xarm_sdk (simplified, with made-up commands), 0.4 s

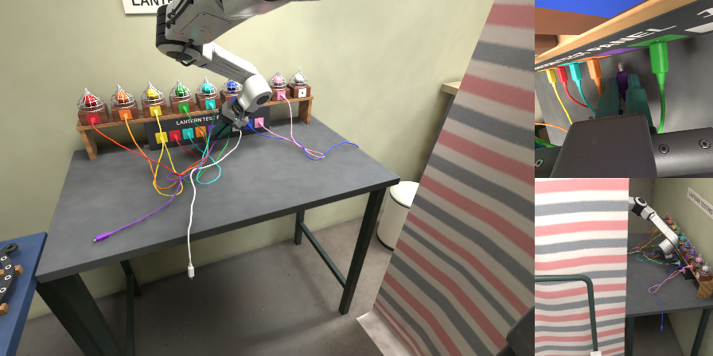R 898 -10 873, 40 56 -72, 0 -79 -61, 11. Base. Camera -33 187 1309, 76 -33 -56, -39 -92 1
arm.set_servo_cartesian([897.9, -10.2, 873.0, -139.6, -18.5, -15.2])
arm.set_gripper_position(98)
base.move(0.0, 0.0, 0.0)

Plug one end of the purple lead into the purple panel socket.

arm.set_servo_cartesian([908.3, -10.4, 874.4, -139.6, -18.5, -15.2])
arm.set_gripper_position(0)
